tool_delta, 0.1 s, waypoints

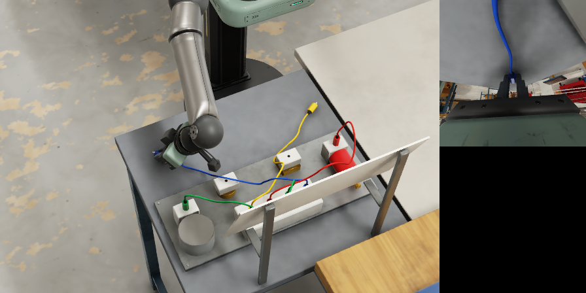R -155 1549 1029, -53 80 26, -44 0 -90, 14. Camera 1566, 0 83 56, 100 0 0

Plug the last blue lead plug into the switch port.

R488500477500500499486
